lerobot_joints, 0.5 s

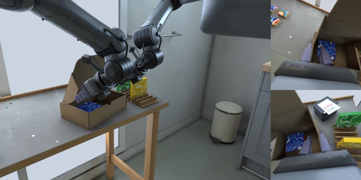R joints 84 20 -124 115 -63 -70 8, 474 -103 121, 78 -1 -63, -4 -100 -4, 30. L joints 81 23 -121 115 -58 -72 -1, 475 101 121, 78 0 -63, 3 -100 4, 30. Torso joints 645. Base. Camera -47 564 410, 51 -78 -36, -83 -55 3
{"right_j1.pos": 84.0, "right_j2.pos": 19.7, "right_j3.pos": -124.1, "right_j4.pos": 114.7, "right_j5.pos": -62.7, "right_j6.pos": -70.4, "right_j7.pos": 7.8, "right_grip.pos": 32, "left_j1.pos": 81.1, "left_j2.pos": 23.1, "left_j3.pos": -120.8, "left_j4.pos": 114.9, "left_j5.pos": -58.2, "left_j6.pos": -72.4, "left_j7.pos": -1.3, "left_grip.pos": 32, "t1.pos": 645.3, "forward.pos": 0.0, "left.pos": 0.0, "turn_left.pos": 0.0}

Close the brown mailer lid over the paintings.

{"right_j1.pos": 80.9, "right_j2.pos": 23.5, "right_j3.pos": -117.0, "right_j4.pos": 119.4, "right_j5.pos": -74.6, "right_j6.pos": -71.9, "right_j7.pos": 13.6, "right_grip.pos": 75, "left_j1.pos": 76.2, "left_j2.pos": 27.0, "left_j3.pos": -111.6, "left_j4.pos": 119.2, "left_j5.pos": -69.1, "left_j6.pos": -74.0, "left_j7.pos": 2.4, "left_grip.pos": 32, "t1.pos": 645.4, "forward.pos": 0.0, "left.pos": 0.0, "turn_left.pos": 0.0}
